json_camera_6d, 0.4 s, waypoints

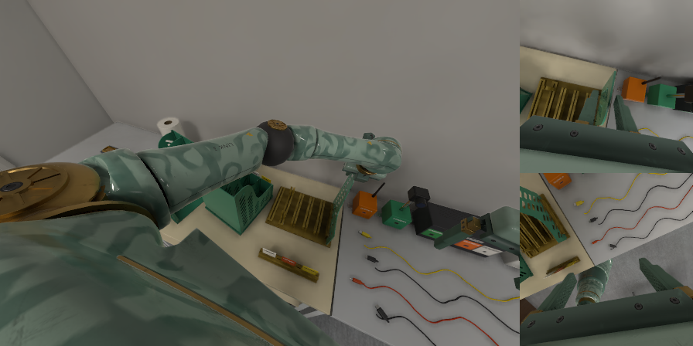R 415 167 326, 0 67 74, 81 44 -39, 110. L 342 4 631, 19 23 96, 92 29 -25, 28. Base. Head 36 48. Camera 741, 0 -67 -74
{"right": {"position": [0.415, 0.167, 0.326], "rotation": [0.588, -0.601, 0.541, 0.809, 0.437, -0.394], "gripper": 0.110}, "left": {"position": [0.342, 0.004, 0.631], "rotation": [0.338, -0.928, 0.158, 0.923, 0.293, -0.250], "gripper": 0.028}, "base": [0.000, 0.000, 0.000], "head": [0.628, 0.838]}

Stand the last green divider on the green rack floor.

{"right": {"position": [0.415, 0.168, 0.326], "rotation": [0.588, -0.601, 0.542, 0.809, 0.437, -0.393], "gripper": 0.110}, "left": {"position": [0.342, 0.018, 0.645], "rotation": [0.339, -0.928, 0.157, 0.922, 0.294, -0.252], "gripper": 0.028}, "base": [0.000, 0.000, 0.000], "head": [0.623, 0.839]}
